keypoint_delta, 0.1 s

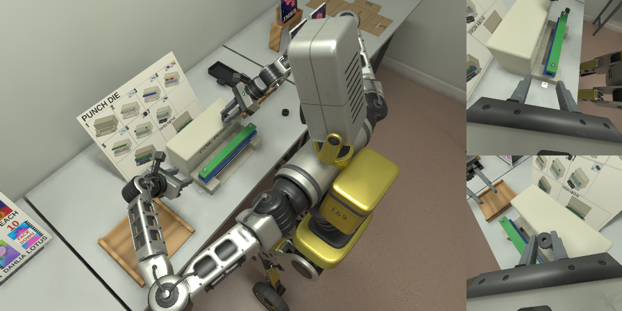R -29 866 745, -71 66 -25, -33 0 94, 27. L -166 890 515, 42 68 60, 82 0 -57, 50. Base. Camera 1863, 0 83 55, 100 0 0

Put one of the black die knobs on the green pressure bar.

R490511469492498522508498471 L500500500 B500500500
